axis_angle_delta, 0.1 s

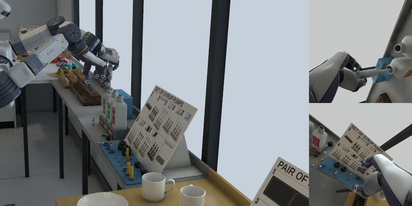R 421 -425 312, 1 0 -100, 100 0 1, 38, tips 15 21 125, 23 73 125, 7 73 125, -10 40 66, -21 39 59. L 595 -2 297, 14 69 -71, -99 16 -3, 8, tips 15 -30 124, 16 -62 125, 7 -45 63, -10 -43 56, -22 -42 51. Base. Camera 44 -1988 659, 36 90 -25, 93 -36 4

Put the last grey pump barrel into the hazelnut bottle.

right position: 0.0 0.0 0.0; thumb: 0.0 0.0 0.0; index: 0.0 0.0 0.0; middle: 0.0 0.0 0.0; ring: 0.0 0.0 0.0; little: 0.0 0.0 0.0
left position: 0.0 0.0 -3.6; rotation: -0.82 0.57 0.11 0.2; gripper: 0.0; thumb: 0.1 -1.7 -0.5; index: 0.2 1.6 -0.5; middle: 0.0 0.0 0.0; ring: 0.0 0.0 0.0; little: 0.1 0.1 0.1
